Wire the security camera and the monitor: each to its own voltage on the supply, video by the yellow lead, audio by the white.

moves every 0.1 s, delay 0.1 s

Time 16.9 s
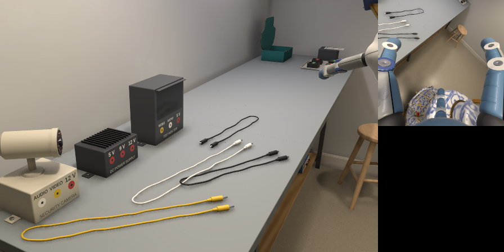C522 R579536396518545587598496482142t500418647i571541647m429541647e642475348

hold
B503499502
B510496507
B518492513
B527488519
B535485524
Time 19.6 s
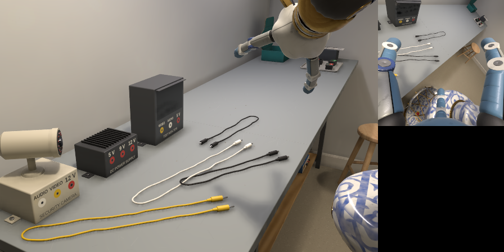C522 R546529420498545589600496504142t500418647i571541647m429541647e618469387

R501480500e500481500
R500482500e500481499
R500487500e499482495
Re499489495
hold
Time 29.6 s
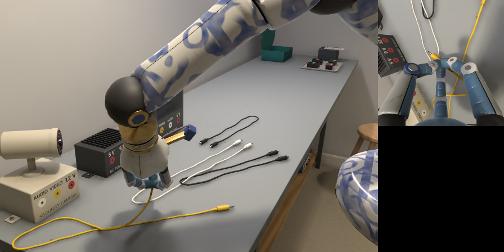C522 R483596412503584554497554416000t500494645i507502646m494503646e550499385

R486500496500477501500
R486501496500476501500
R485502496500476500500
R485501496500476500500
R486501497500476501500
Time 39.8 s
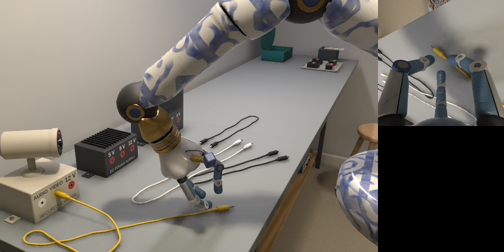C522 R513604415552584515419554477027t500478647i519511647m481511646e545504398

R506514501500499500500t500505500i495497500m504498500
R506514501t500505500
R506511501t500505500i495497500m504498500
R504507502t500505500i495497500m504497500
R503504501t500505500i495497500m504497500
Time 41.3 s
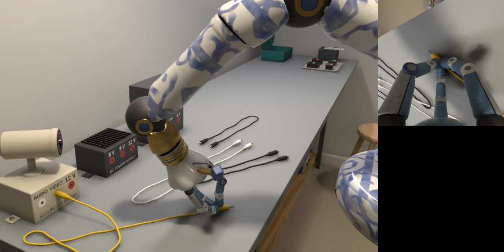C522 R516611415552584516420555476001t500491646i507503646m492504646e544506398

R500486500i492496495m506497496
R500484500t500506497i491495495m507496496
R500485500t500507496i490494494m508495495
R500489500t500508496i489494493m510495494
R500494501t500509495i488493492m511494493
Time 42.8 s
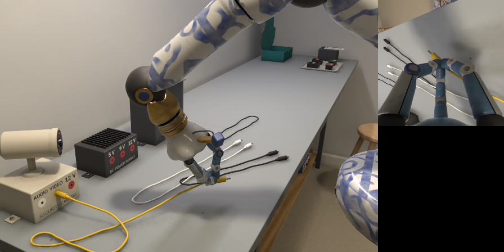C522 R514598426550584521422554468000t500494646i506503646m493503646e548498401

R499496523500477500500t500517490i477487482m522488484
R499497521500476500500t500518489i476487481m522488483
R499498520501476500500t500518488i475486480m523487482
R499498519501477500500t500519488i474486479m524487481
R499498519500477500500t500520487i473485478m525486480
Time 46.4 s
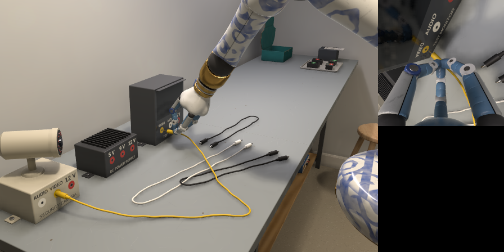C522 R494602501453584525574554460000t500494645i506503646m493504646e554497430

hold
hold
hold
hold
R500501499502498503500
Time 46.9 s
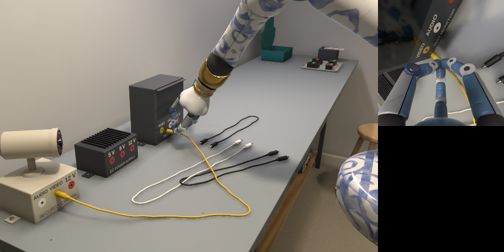C522 R493602501453584525574554460000t500494645i506503646m493504646e553497430

R500501499503497505500
R499501500502498504500
R497500501
R496500501
R496500502
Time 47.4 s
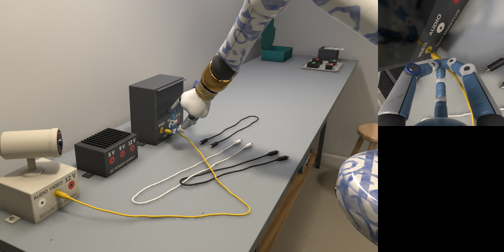C522 R492602501447581526572559464000t500494645i506503646m493504646e555496432

R495499503
R494499503t500515491i478487484m520489485
R493499504t500517489i476485481m523487482
R493498504t500519487i473484477m525485479
Rt500519487i472483476m526484478
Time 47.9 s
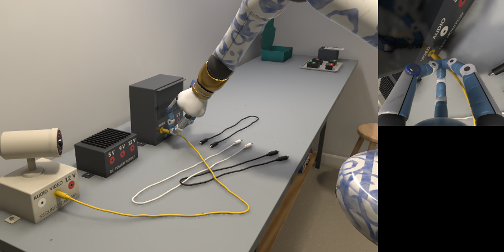C522 R490602502448581526573558464000t500496645i506504647m493505646e554498433

hold
hold
hold
R494499501
R492499501
R491499502
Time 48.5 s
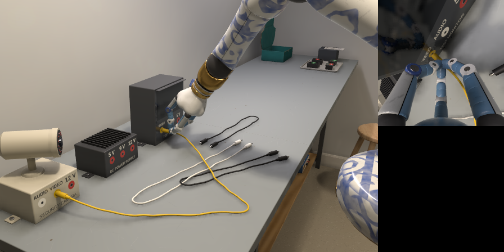C522 R490602502448581526573558464000t500496645i506505646m493505646e554498433

R491499503
R491499503
R491498503
hold
hold
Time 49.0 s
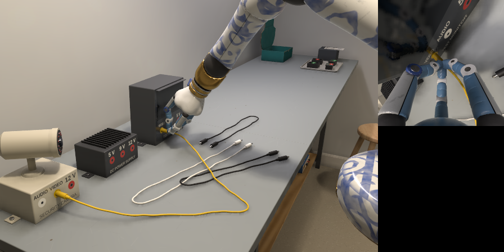C522 R489601503448582526573558464000t500497644i506506647m493506646e553499433

R494500501
hold
hold
R499501500500500500500
hold
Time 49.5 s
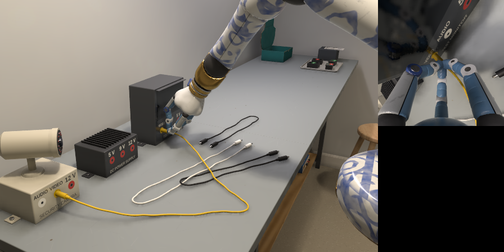C522 R489601503448581526573558464000t500498644i506507647m493507646e553499433

hold
hold
hold
R500500500500500500500
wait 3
R500500500
hold
hold
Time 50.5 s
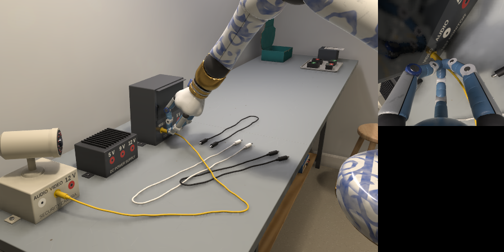C522 R489602503449582526573558463000t500496644i506505646m493505646e553499432

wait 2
Rt500512491i478486482m521488483
Rt500497498i495496494m505497494
Rt500485502i510505500m491505500
Rt500483502i513507500m488507501
Ri512507502m486508503
Rm492505501
Rm498502500
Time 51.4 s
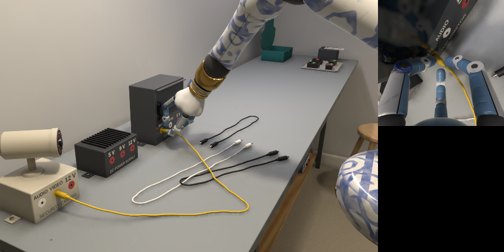C522 R489602503449582526573558463022t500480646i516509646m483510646e553499433

R501499500
R504494498
R509487496
R521480492500499500500m500499500
R534476488500496500500
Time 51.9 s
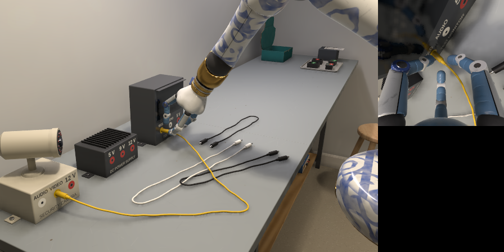C522 R490600502449582526573558463028t500478646i519511647m481512646e555496432

R539478488500487500500
R539483491499478499500
R535488494499473499500
R531492497499471499500
R529494499499471499500
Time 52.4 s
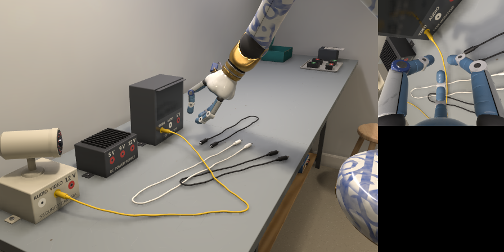C522 R510589496443581511580558487028t500478646i519511647m481511646e568482434

R529496501498471499500
R528499505498471499500
R526502511499471499500
R518507517500471499500
R507511523499471500500
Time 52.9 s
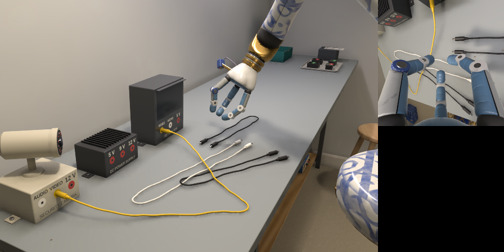C522 R526587497447582480577557530028t500478646i519511647m481511646e573486447

R495515526499471500500
R486518526500473500500
R480523521500479500500
R478527516500487500500
R482524509500494501500
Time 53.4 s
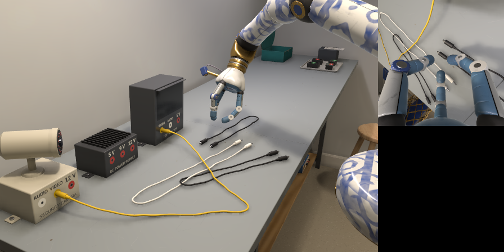C522 R523596510465583456553556564028t500478646i519511647m481511646e571514466

R489519502
R495511499501501501500
hold
hold
R499507499t500501500i498499499m501500500
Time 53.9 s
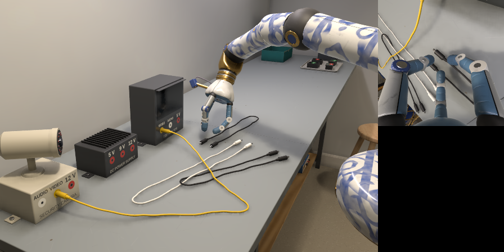C522 R518604512467583454549556567028t500478646i519511647m481511646e570526470

R499514496t500504500i495497499m504498500
R498514495
R498510496t500504500i496498500m504498500
R498507497t500504500i497498500m504498500
R498504498t500504500i497498500m504498500
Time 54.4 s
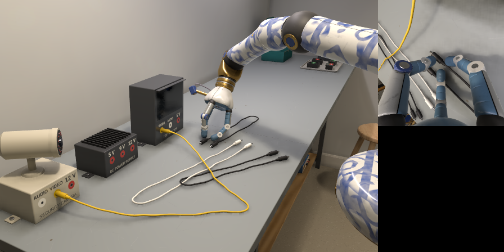C522 R517610510467583455549556567019t500482646i514508646m484509646e569528470

R499502499t500504500i496498500m504498500
Rt500504500m503498500
R500501499t500504500i497498500m503498500
Rt500504500i497498500m504498500
Rt500499500i497498500
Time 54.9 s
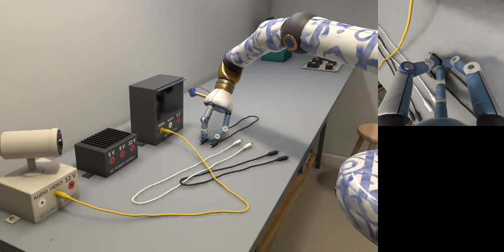C522 R516611509467583455549556567008t500487646i510505646m489505646e569528469

Rt500501500i499500500m501500500
Rt500506497i494497496m506497496
R500499500
R500495500i494497496
R500491500i495498498
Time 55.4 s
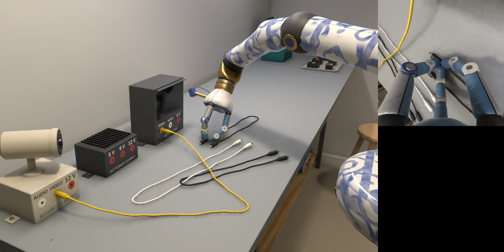C522 R516611509467583455549556567001t500491645i507503645m492503645e569528469

R500486500t500504499i494498498m506498498
R500483500t500504498i493497497m507497497
R500485500t500505498i492496496m508496496
R500489500t500506497i491496495m509496495
R500495500i490495494m510495494
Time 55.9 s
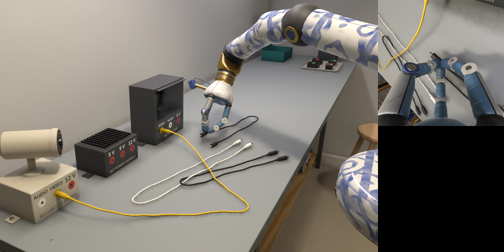C522 R516604509467583455549556567000t500492645i507503645m493503645e569523468

R500498500t500507496i489495493m511495493
Rt500508496i488494493m512494493
Rt500508495i487493492m513494492
R501499500500501500500t500509495i486493491m514493491
R503495501500503500500t500510494i485492490m515493490
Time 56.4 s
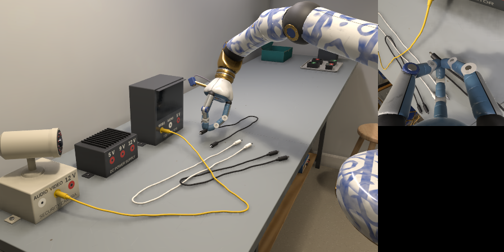C522 R516603509467583455549556567000t500493645i507503645m493503645e569523468

R505490501500505500500i484492489m516492489
R508490499500510500500t500511493i483491488m517492488
R510492499500516500500t500512493m518491488
R508495502500519500500i482490487m519491487
R504497506500521500500t500513492i481490486m519490486
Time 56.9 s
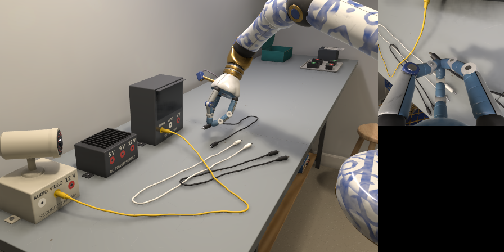C522 R520599510458583462561556556000t500493644i507503645m493503645e569512465

R499499507500522499500t500514491i480490485m520490485
R496501506500522499500t500515491i479489484m521489484
R494501505500521500500t500515490i478489483m522489483
R493501505500521500500t500516490i477488482m523488482
R493501505501522500500t500517489i476488481m524488481
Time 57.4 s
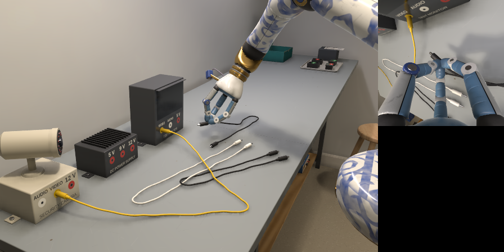C522 R518599513448583480577556529000t500494644i507503645m493503645e569504460

R493500505501522500500i475487480m524487480
R493501505500522500500t500518488i475487479m525487479
R492501505500522500500e491494484
R492501504501521499500
R491501503501521499500
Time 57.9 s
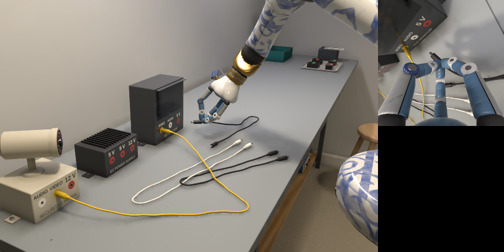C522 R514599517444583503582556494000t500494644i507503645m493503645e566499452

R491501504501521500500
R490501505501519500500
R488502506500515500500
R486503507500511500500
R487503507501506500500
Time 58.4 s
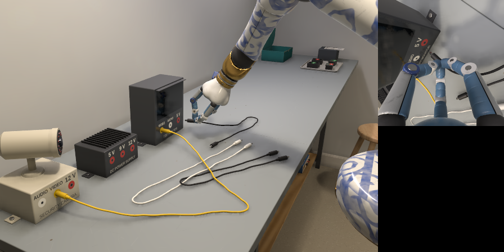C522 R508600521449583524574556463000t500494644i507503645m493503645e561498445

R490503506501502500500
hold
hold
hold
R499500500
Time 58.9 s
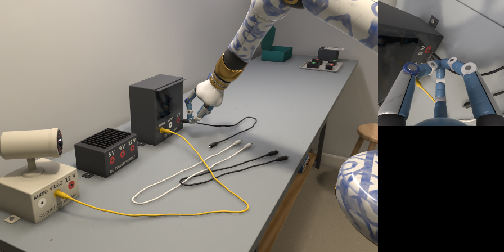C522 R504602523450583526573556461000t500494644i507503645m493503645e558502445

hold
hold
R500500500501501502500
R500501500502502504500
R501502500502503504500
